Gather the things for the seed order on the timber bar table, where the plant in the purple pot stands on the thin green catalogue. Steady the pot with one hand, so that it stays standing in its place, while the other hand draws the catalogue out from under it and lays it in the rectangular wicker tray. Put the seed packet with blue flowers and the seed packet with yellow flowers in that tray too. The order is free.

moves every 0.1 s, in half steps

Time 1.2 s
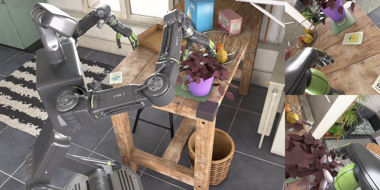C541 R543669501500600499596500527096t515488623i521606624m504606625r487607622l472604602e498648425 L458701584500600500407500535076t515496626i521406626m504402626r488401622l472401605e374692609

L489526487500534500500t500513498
L489516487500534500500
L489510487500536500500
L489508485500536502500
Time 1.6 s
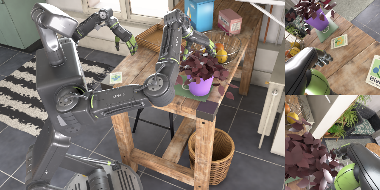C541 R543669501500600499596500527096t515488623i521606624m504606625r487607622l472604602e498648425 L456705582500600500420500559087t515504624i521402625m504402626r488401622l472401605e374695607

L489508485500534502500
L489508487500534500500
L487508487500536500500
L487508487500536500500
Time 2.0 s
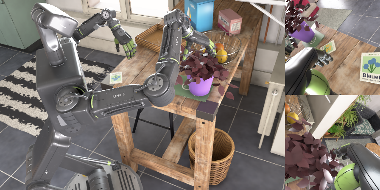C541 R543669501500600499596500527096t515488623i521606624m504606625r487607622l472604602e498648426 L453707579500600500439500579088t515505624i521402625m504402626r488401622l472401605e376694608

L489508487500534500500
L489510487500534500500
L489508485500536500500
L489508485500536500500
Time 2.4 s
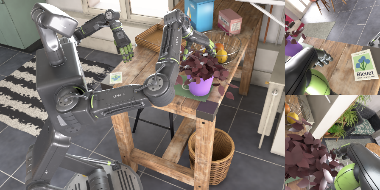C541 R543669501500600499596500527096t515488623i521606624m504606625r487607622l472604602e498648426 L451710577500600500462500593088t515505624i521402625m504402626r488401622l472401605e378693609

L489508487500534500500
L489510487500534500500
L489508485500536500500e519498505
L489508485500536500500e517488506
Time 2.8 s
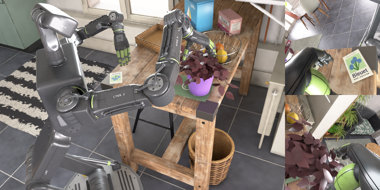C541 R543669501500600499596500527096t515488623i521606624m504606625r487607622l472604602e498648426 L449712575500600500489500599088t515505624i521402625m504402626r488401622l472401605e382693609

L489508487502534500500e515484508
L489508487500534500500e515488506
L489508487500534500500e518492504
L489508487500536500500e522494503
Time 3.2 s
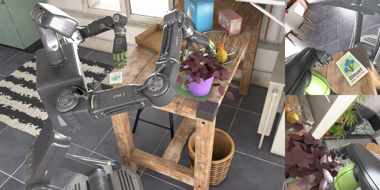C541 R543669501500600499596500527096t515488623i521606624m504606625r487607622l472604602e498648426 L447714572500600500512500599088t515505624i521402625m504402626r488401622l472401605e386690611

L489508487500536500500e524498502
L489508487500534500500e525500500
L491508488500534500500e525500500
L491508488500534500500e525500500
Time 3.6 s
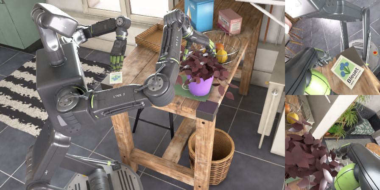C541 R543669501500600499596500527096t515488623i521606624m504606625r487607622l472604602e498648426 L445717570500600500542500591088t515505624i521402625m504402626r488401622l472401605e390690611

L493508488500534500500e529500499
L493508488500536500500e527498500
L492508490500536500500e525498500
L492506490500534500500e523498499
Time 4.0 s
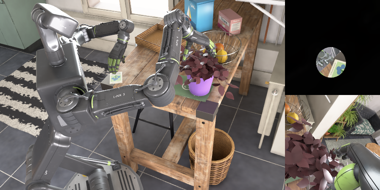C541 R543669501500600499596500527096t515488623i521606624m504606625r487607622l472604602e498648426 L444719568501600500562500578088t515505624i521402625m504402626r488401622l472401605e396689611

L492506490500534500500e525496498
L493508488500536500500e527496498
L491508488502536500500e525494500
L490508489502534500500e523490499
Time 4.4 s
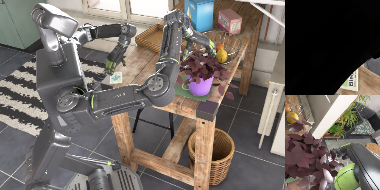C541 R543669501500600499596500527096t515488623i521606624m504606625r487607622l472604602e498648426 L442721566500600500583499556088t515505624i521402625m504402626r488401622l472401605e401688611

L492506490500534500500e522482501
L492508490500534500500e522482501
L492508490500536500500e525482500
L492506490500536500500e525480500
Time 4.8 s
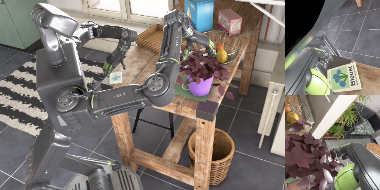C541 R543669501500600499596500527096t515488623i521606624m504606625r487607622l472604602e498648426 L441723565500600500594500535088t515505624i521402625m504402626r488401622l472401605e406684611

L493506488500534500500e525478500
L493508488500534500500e525482498
L492506490500532500500e524488495
L496504493500522500500e517494496
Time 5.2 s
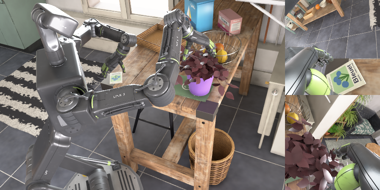C541 R543669501500600499596500527096t515488623i521606624m504606625r487607622l472604602e498648426 L439726563500600500600500507088t515505624i521402625m504402626r488401622l472401605e411680611

hold
L499498498
hold
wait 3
L497496495
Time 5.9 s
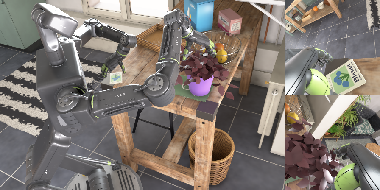C541 R543669501500600499596500527096t515488623i521606624m504606625r487607622l472604602e498648426 L439726563500600500600500506088t515505624i521402625m504402626r488401622l472401605e411680610

hold
hold
L499500498
L498518501500502500500e502496499
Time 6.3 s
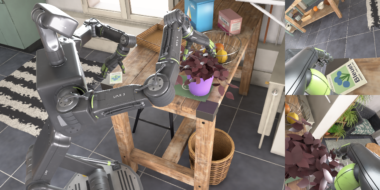C541 R543669501500600499596500527096t515488623i521606624m504606625r487607622l472604602e498648426 L439726562500600500600500506088t515505624i521402625m504402626r488401622l472401605e411680610

L497534503500504500500e500496500
L498538501e502492500
L498532500e504494499
L498516500e504494499
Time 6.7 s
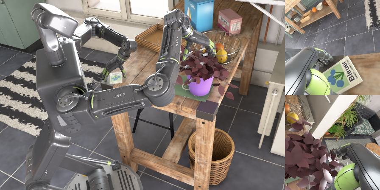C541 R543669501500600499596500527096t515488623i521606624m504606625r487607622l472604602e498648426 L438733563499600500600501504088t515505624i521402625m504402624r488401622l472401605e412679611

Le502500499
L500510500
Lm500499502
Lt500493500i500506500m500508501r500506500l501503501
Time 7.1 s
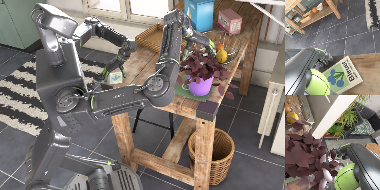C541 R543669501500600500596500527096t515488623i521606624m504606625r487607622l472604602e498648426 L439733563499600499600501504088t515505624i521402625m504402624r488401622l472401605e412678611

L498506500t500487500i500512500m500514501r500512500l501508503
L498502500t500487500i500512500r500512500
Lt500486501i500512500m500513501r500512500l500510503
L500502498t500487500i500512500m500512500r500512500l500516502
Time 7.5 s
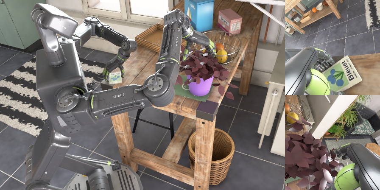C541 R543669501500600500596500527096t515488623i521606624m504606625r487607622l472604602e498648426 L438733563499600500600501504066t515494624i521414625m504412625r488416622l473411609e412678611

Lt500487500i500512500m500512500r500511500
L500500498t500501500i500499500m500508500r500505500l500505500
Lt500497500i500501500m500498500r500500499l500497500
Lt501492500i500504500m501500500r500501500l500499500
L499502498r500501500
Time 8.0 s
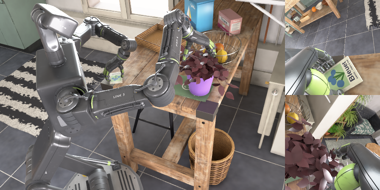C541 R543669501500600500596500527096t515488623i521606624m504606625r487607622l472604602e498648426 L439732563500600500600500504058t515490624i521416626m504418625r488422621l472419610e412678611

L499500498m500502500r500501500
L498500500t500493500i500505500r500501500l500502500
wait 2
L499494498
L499490498e507492497
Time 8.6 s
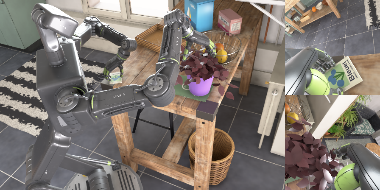C541 R543669501500600499596500527096t515488623i521606624m504606625r487607622l472604602e498648426 L439731563500600500600500504052t515486625i521420626m504418625r488424621l472422610e411678611

L499488498e504486501
L499486498e504482501
L499484498
L499482498500498500500
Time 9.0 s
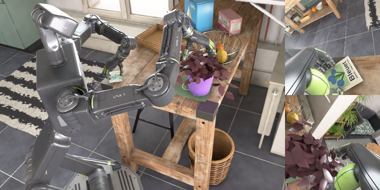C541 R543669501500600499596500527096t515488623i521606624m504606625r487607622l472604602e498648426 L439729563500600500600500504052t515486625i521420626m504418625r488424621l472422610e412674611

L501468502500488500500
L506454510502476500500
L511448515502468500500
L512448517500464500500
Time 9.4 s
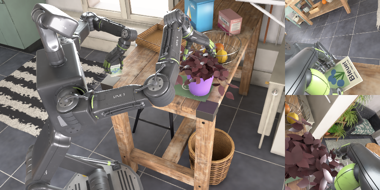C541 R543669501500600499596500527096t515488623i521606624m504606625r487607622l472604602e498648426 L441719566500600500597500523052t515486625i521420626m504418625r488424621l472422610e409671612

L513464522500462500500
L517480525500462500500
L518490527502462500500
L520494527502462500500
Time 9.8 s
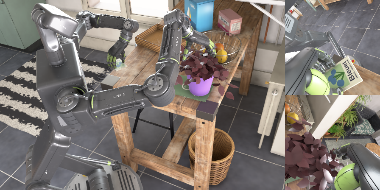C541 R543669501500600499596500527096t515488623i521606624m504606625r487607622l472604602e498648426 L445715572499600501586500551052t515486625i521420626m504418625r488424621l472422610e404669613

L518494527500462500500
L518494529500464498500
L518494529500464498500
L518494527500462500500
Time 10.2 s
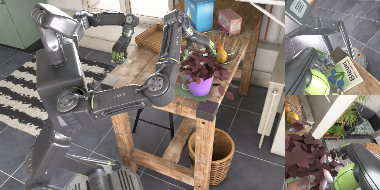C541 R543669501500600499596500527096t515488623i521606624m504606625r487607622l472604602e498648426 L449714579499600500568500573052t515486625i521420626m504418625r488424621l472422610e399669614

L518494527502462500500
L518494527502464499500
L518494527500464498500e489494502
L518494527500462498500e489490502
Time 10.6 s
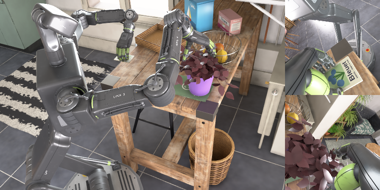C541 R543669501500600499596500527096t515488623i521606624m504606625r487607622l472604602e498648426 L453714584499600500548500588052t515486625i521420626m504418625r488424621l472422610e396669614

L518492527502462499500
L518492527502464500500
L518494529500464500500
L518494529500462498500
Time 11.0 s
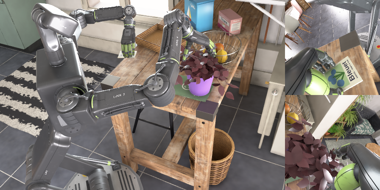C541 R543669501500600499596500527096t515488623i521606624m504606625r487607622l472604602e498648425 L458713591499600500521500598052t515486625i521420626m504418625r488424621l472422610e394668614

L518494527500462498500
L518494527500464498500
L518494527502464499500
L518494527502462500500
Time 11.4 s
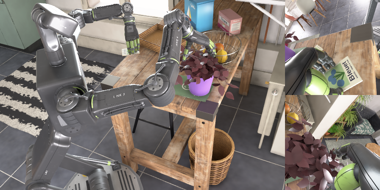C541 R543669501500600499596500527096t515488623i521606624m504606625r487607622l472604602e498648425 L462712598500600500492500600052t515486625i521420626m504418625r488424621l472422610e391668614

L518492527500462500500
L518492529500462498500
L519496531502462499500
L521498532502464499500
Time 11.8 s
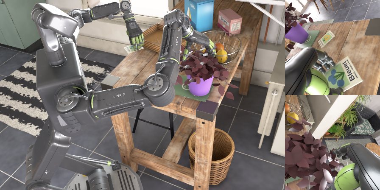C541 R543669501500600499596500527096t515488623i521606624m504606625r487607622l472604602e498648425 L468711606499600500460499592052t515486625i521420626m504418625r488424621l472422610e389668614

L521498534500464498500
L520500536500462500500
L522500538500462500500
L522500536502464499500
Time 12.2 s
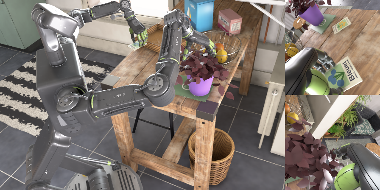C541 R543669501500600499596500527096t515488623i521606624m504606625r487607622l472604602e498648425 L473712614499600500435500576052t515486625i521420626m504418625r488424621l472422610e389668614

L522500536502464499500
L522500536502462499500
L522500536502462499500
L522498536500464498500
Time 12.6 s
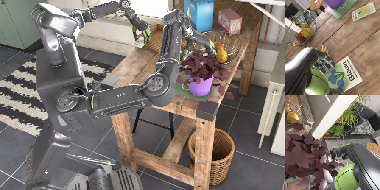C541 R543669501500600499596500527096t515488623i521606624m504606625r487607622l472604602e498648425 L478712622499600501418499558052t515486625i521420626m504418625r488424621l472422610e389668614

L522498536500464498500
L524500537502462499500
L524500537502462500500
L522500536500462500500
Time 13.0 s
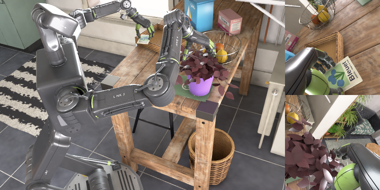C541 R543669501500600499596500527096t515488623i521606624m504606625r487607622l472604602e498648425 L484713632499600500404499528052t515486625i521420626m504418625r488424621l472422610e392668614

L522498538502462499500
L522498536502464499500e515494499
L523498534502464499500e518494500
L520500536502462499500e522496501
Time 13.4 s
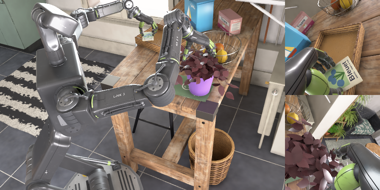C541 R543669501500600499596500527096t515488623i521606624m504606625r487607622l472604602e498648425 L489714640499600500400499500052t515486625i521420626m504418625r488424621l472422610e395667614

L520500536500462500500
L522498536500464498500
L522502536502464499500
L522504536502462500500
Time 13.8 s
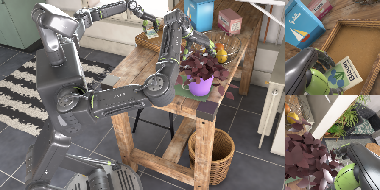C541 R543669501500600499596500527096t515488623i521606624m504606625r487607622l472604602e498648425 L495715649500600500404500471052t515486625i521420626m504418625r488424621l472422610e401667614

L521514534502464500500
L518530529502468499500
L508550516502476499500
L501560504502486500500
